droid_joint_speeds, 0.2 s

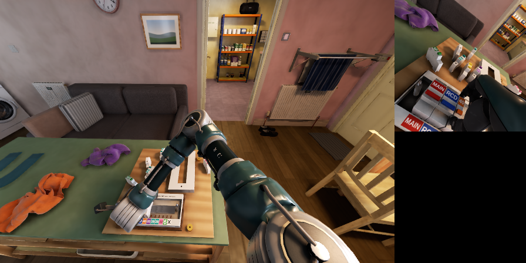R joints 87 22 -122 116 44 -90 147, 458 -44 889, 7 6 -100, 77 -64 2, 23, tips 14 20 124, 14 71 125, 6 45 62, -10 43 56, -22 42 51. Torso joints 761. Base. Camera 117 -56 1495, 61 -49 -62, -63 -78 0

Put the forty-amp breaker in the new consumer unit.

[-0.02, -0.01, 0.00, -0.01, -0.01, 0.00, 0.00, 0.92, 0.000, 0.000, 0.000, 0.000, 0.000, 0.000, 0.000, 0.000, 0.000, 0.000, 0.000, 0.000, 0.000, 0.000, 0.000, -0.001, 0.000, 0.000, 0.00]
